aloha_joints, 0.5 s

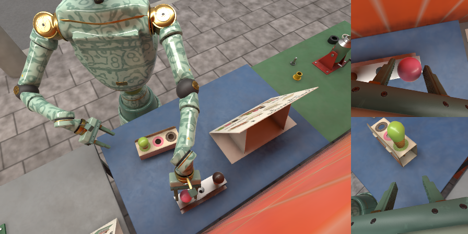R joints 49 35 -60 106 91 -70 -6, 451 -34 113, 12 66 -74, 98 -18 0, 55. L joints 67 19 -39 43 60 -83 38, 707 302 117, 42 3 -91, 6 -100 0, 61. Torso joints 367. Base. Camera 858 287 980, -51 -2 -86, 3 100 -3
[1.177, 0.333, -0.685, 0.753, 1.056, -1.446, 0.664, 0.56, 0.852, 0.617, -1.039, 1.845, 1.584, -1.215, -0.111, 0.50, 0.367, 0.000, 0.000, 0.000]

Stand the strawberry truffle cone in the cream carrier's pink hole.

[1.176, 0.332, -0.685, 0.755, 1.054, -1.450, 0.674, 0.43, 0.852, 0.617, -1.039, 1.845, 1.584, -1.215, -0.111, 0.50, 0.367, 0.000, 0.000, 0.000]
